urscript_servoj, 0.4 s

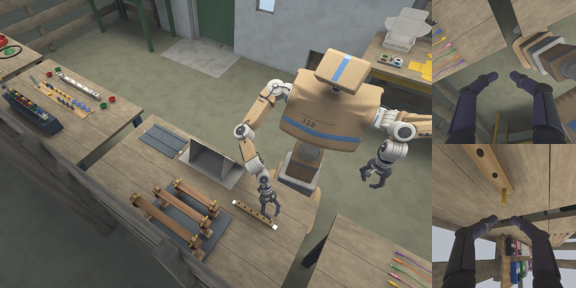R joints 62 19 -65 70 -55 -22 -23, 535 -72 959, 36 45 -82, -78 62 -1, 22, tips 0 -19 146, 0 19 147. L joints 145 35 -117 126 -73 37 -127, 308 263 1203, 2 4 -100, -53 -85 -5, 20, tips 0 19 146, 0 -18 147. Torso joints 617. Base. Camera 1079 -74 2200, -54 -30 -79, -45 89 -4
servoj([1.0741, 0.3275, -1.1429, 1.2155, -0.9626, -0.3758, -0.4032]) # right
rq_move(211) # right
set_thumb([0.000, -0.019, 0.146]) # right
set_index([0.000, 0.019, 0.147]) # right
servoj([2.5298, 0.6183, -2.0498, 2.1946, -1.2731, 0.6519, -2.2177]) # left
rq_move(214) # left
set_thumb([0.000, 0.019, 0.146]) # left
set_index([0.000, -0.018, 0.147]) # left
set_torso([0.617])
set_base([0.000, 0.000, 0.0000])

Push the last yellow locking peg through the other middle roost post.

servoj([1.0511, 0.3107, -1.1613, 1.1506, -0.9145, -0.3482, -0.4554]) # right
set_thumb([0.000, -0.020, 0.146]) # right
rq_move(213) # left
set_index([0.000, -0.019, 0.147]) # left
